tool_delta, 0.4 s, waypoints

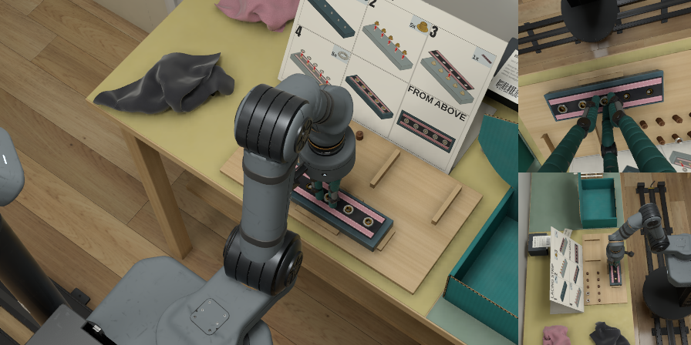R 12 1456 782, 1 100 0, -99 1 12, 19. Camera 2362, -7 86 50, 100 8 0

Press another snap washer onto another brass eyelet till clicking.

R500500506500500500511
